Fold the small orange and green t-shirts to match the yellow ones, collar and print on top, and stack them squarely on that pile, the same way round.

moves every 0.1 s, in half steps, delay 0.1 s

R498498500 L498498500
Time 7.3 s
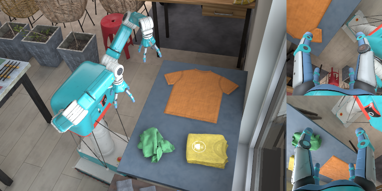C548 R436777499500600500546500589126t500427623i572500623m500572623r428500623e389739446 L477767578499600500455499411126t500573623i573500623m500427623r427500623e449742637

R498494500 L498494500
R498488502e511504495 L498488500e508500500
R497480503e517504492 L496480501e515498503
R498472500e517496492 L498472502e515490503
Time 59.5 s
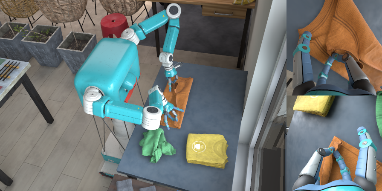C548 R508833493549577459440564548000t500493624i575500622m500505623r417500619e477763449 L513832574519598493592480467000t500502621i575500622m500493623r420500620e519732630

R498496500500502500500t500532472 Lr498500499
Rt500525480i505500498m500469470r496500497 L498500500500500498500t500481483i505500498m500532470
R496496501t500506493i513500493m500490490r493500495 L496502501t500500496i512500494m500511490r491500494
R496494501t500490499i516500490m500511500r488500491 L496502501t500515501i514500492m500491499r488500491
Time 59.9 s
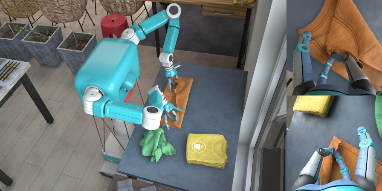C548 R508832493549577459440564549000t500493624i576500621m500505623r417500619e477763449 L513832574520598493592479467000t500502622i576500622m500492623r419500620e519733630

R496494501502500500500t500487500i515500490m500515501r490500492 L496500503500500502500t500518502i516500489m500487500
R496496503502500502500t500486501i511500492m500517502 L496500503501500504500t500518503m500485501r493500494
Rt500493501i506500496m500510502r495500496 Lt500508501m500491501
Rt500499500m500503500r496500496 L500498500t500501501i503500497m500497501
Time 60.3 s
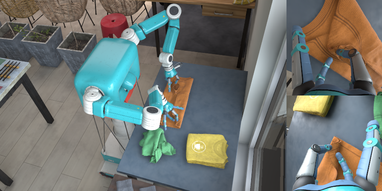C548 R508832493549578460440563549022t500481623i594500611m500517622r408500612e477763448 L512833574518598493593481467023t500519623i592500612m500483622r412500615e519733630

Lt500498500i503500497
Ri501500499m500499500 Li503500497
hold
Rr499500500
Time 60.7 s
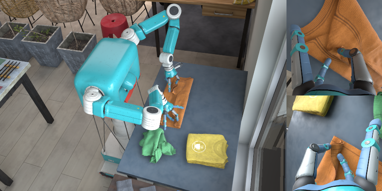C548 R507832493548578460440563549026t500480623i595500610m500520623r404500609e477763448 L512833574518598493593481467027t500520623i593500611m500480623r411500615e519733630

L498498500
hold
hold
R494498501505500503500 L490500502503500504500
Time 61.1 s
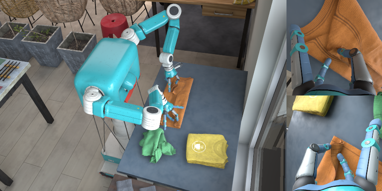C548 R507832493548578460440563549026t500480623i595500610m500520623r403500608e477763449 L512833574518598493593481467027t500520623i593500611m500480623r411500615e519733630

R486498502507500507500 L483500505503500508500
R476498504510500513500 L477502510504500512500
R471500507513500516500 L470502515506500515500
R465500510517498519500 L466502516507500517500e501492492
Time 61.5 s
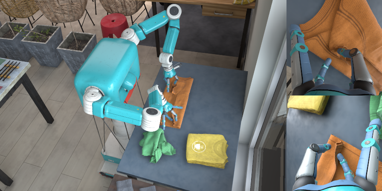C548 R505832494544582464437557552026t500480623i595500610m500520623r404500608e476763446 L509834575513599495593486467027t500520623i593500611m500480623r411500615e519733630

R461502508518496523500 L464500514507500517500e501492494
R463502508518496523500 L468498513507500517500
R469500507516496524500 L474498512506500515500
R481496505513494520500 L485494508504500510500
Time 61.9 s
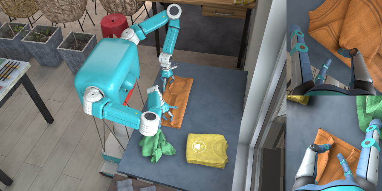C548 R497833496531592476428539557026t500480623i595500610m500520623r404500608e473764440 L502834579500600500594500467027t500520623i593500611m500480623r411500615e519732629

R492490499511492517500 L495488505
R498480498510490515500e493480481 L501476504500500502500
R500470498510490515500e493476483 L501466504
R502460498510492515500 L501454504
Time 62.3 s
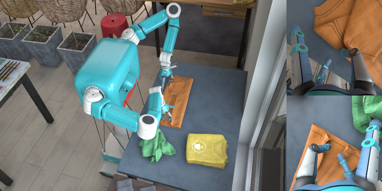C548 R494832497519597486420524556026t500480623i595500610m500520623r404500608e471763436 L500832580495600502594505467027t500520623i593500611m500480623r411500615e518730630

R502454498508492515500 L503446504
R502450498508492513500 L507442503e473460523
R502452498508492511500 L507444503e473464521
R502458498506494509500 L505454503e477474520
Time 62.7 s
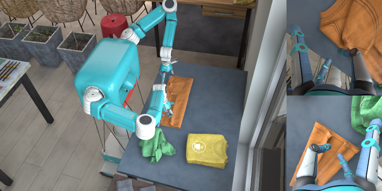C548 R495823496509599493415511552026t500480623i595500610m500520623r404500608e470757432 L501822581495600502594505467027t500520623i593500611m500480623r411500615e513723635

R500470498503496508500 L502468502
R500482500503498504500 L502482502
hold
hold
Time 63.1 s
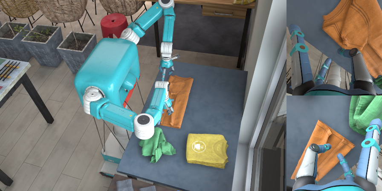C548 R495817496504600497413505549026t500480623i595500610m500520623r404500608e469754430 L502815581495600502594506467027t500520623i593500611m500480623r411500615e509719638

L498498500
hold
hold
R498500500
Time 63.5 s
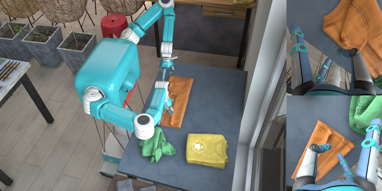C548 R495817496504600497413505549026t500480623i595500610m500520623r404500608e469754430 L502814581495600502594506467027t500520623i593500611m500480623r411500615e509719638

hold
hold
hold
hold
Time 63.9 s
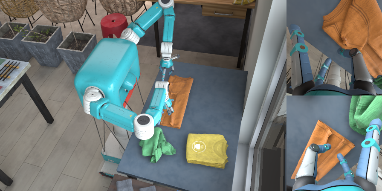C548 R495817496504600497413505549026t500480623i595500610m500520623r404500608e469755430 L502814581495600502594506467027t500520623i593500611m500480623r411500615e509719638

R496498501500504500500t500497500m500503500 L506498487500504498500t500503500m500497500
R490498504500508500500 L516498471500508498500
R485500505500512500500 L525498453500512498500m500498500
R481500505500516502500 L533498440498516498500
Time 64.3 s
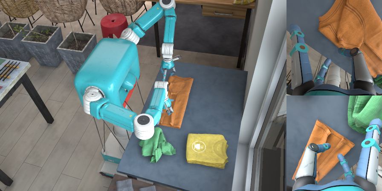C548 R494817496504600497415505552030t500478623i595500610m500522623r404500608e469755430 L504814577496600502593505463031t500522623i593500611m500478623r411500615e511719635

R477502508502520502500 L539498425498522498500
R475502508502524502500 L543498412498526498500e529504414
R477504508502526502500 L540500407497528496500
R477504508502526502500 L533500405497528496500
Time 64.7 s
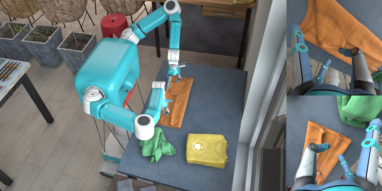C548 R489818498502600498424503565032t500477623i595500610m500523623r404500608e469756430 L513815560497600502585503448032t500523623i594500611m500478623r411500615e517719620

R477506508502526502500 L526500407497528496500
R479506505502526502500 L518500408497528496500
R481506505502526502500 L508500412497528496500
R483506505502524502500 L500502411497526496500
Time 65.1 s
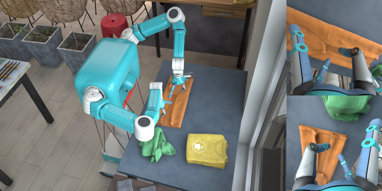C548 R485820499501600499439501579032t500477623i595500610m500523623r404500608e468758430 L519815539499600501572501431032t500523623i594500611m500478623r411500615e520723602

R485506505500522502500 L494504412500528498500
R486508504500522500500 L488506413500528498500e494524422
R485508506502518500500r500500499 L485510407498528500500r492500494e487524419
R484506513502514500500r493500494 L482514400496526501500r487500490
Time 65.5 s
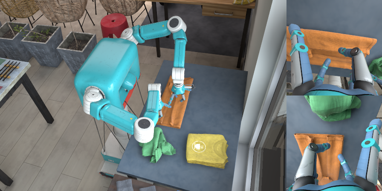C548 R482822499500600499455501590032t500477623i595500610m500523623r412500615e468760430 L517817522500600502555502416032t500523623i594500611m500478623r420500621e520728586

R485506521502510500500r487500490 L478518390494522499500r480500485
R486506529504506497500r480500485 L478520386491518497500
R488502536506498497500r474500480 L476516386489510498500r470500479
R498496502500496500500r469500477 L499494506500496500500r465500475
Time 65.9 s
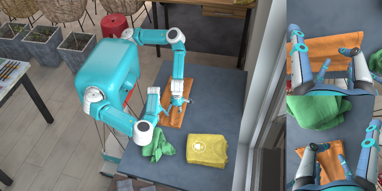C548 R479826495498600495478504597032t500477623i595500610m500523623r430500626e466763428 L514823506499600505528505404032t500523623i594500611m500478623r433500627e517737570

Rr462500472 Lr460500472
Rr467500472 Lr462500470
Rr489500490 Lr492500492
Rr499500499 Lr494500494
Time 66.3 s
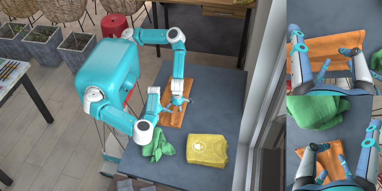C548 R479826495497600496476503597032t500477623i595500610m500523623r399500604e466763428 L514822509499600505530505405032t500523623i594500611m500478623r402500607e517737571

L498496502r494500494
R499494504500494498500r502500502 L504494514498494498500r494500494
R496496501502494498500 L508490523498494498500r494500494
R493498497502494498500r501500501 L514488536496494499500
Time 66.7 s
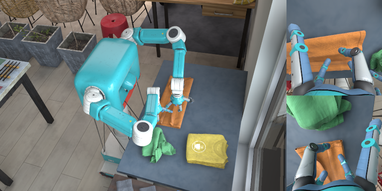C548 R479826495499600497474502597032t500477623i595500610m500523623r401500606e466763427 L515822511499600504532504405032t500523623i594500611m500478623r400500605e518736572

R491498495502494498500r501500501 L521488543496494499500r501500501
R491498495504494497500r502500502 L524490535496496499500r504500504
R490498500504494499500 L529494518496496499500r505500505
R490498502502494500500 L546496497498494498500
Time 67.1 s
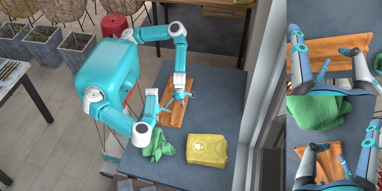C548 R478826495500600500470500596032t500477623i595500610m500523623r403500607e464763425 L520820518500600500535500406032t500523623i594500611m500478623r402500607e521734581

R490498504500494500500 L560496480498492498500
R493498505500494500500 L562496470500492500500r499500499
R495498507500494500500 L551496465500492500500r498500498
R497498509500494498500 L525498466500494500500
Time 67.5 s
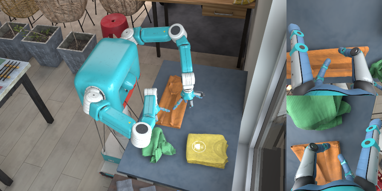C548 R476826496500600500466500594032t500477623i595500610m500523623r403500608e464763425 L532820513500600500540500408032t500523623i594500611m500478623r405500610e521737580

R499498508500492498500 L502500461500496498500
R500498510500490500500 L485500446500496498500i503500497
R502498512500490500500 L479500432500496500500
R502498512500492500500 L476502429500496500500
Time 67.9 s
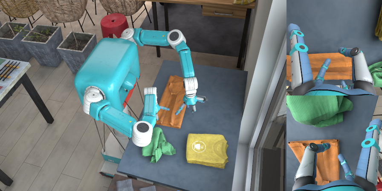C548 R477826497501600500460500592032t500477623i595500610m500523623r403500608e465763427 L532821503500600500543500410032t500523623i594500611m500478623r405500610e519741571

R502498512500492500500 L477504435500496498500
R502498510500492500500 L480504449500496498500
R502498510500494500500 L478506465
R503498508 L463510486498498500500
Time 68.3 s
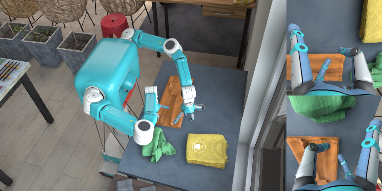C548 R477826500501600500455500589032t500477623i595500610m500523623r403500608e467763429 L528822490501600500546500411032t500523623i594500611m500478623r405500610e512746558

R503498506 L451512500
R503498504 L446510507
R503498504 L451508510
R502498502 L461506510e500488500
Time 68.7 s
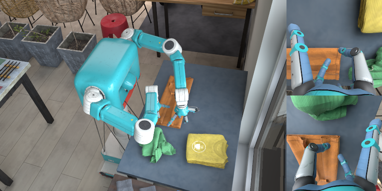C548 R478826501500600500454500589032t500477623i595500610m500523623r403500608e468764430 L518825490501600499546499411032t500523623i594500611m500478623r405500610e511746557

R500498502 L473504508e497488496
L485500505
hold
hold
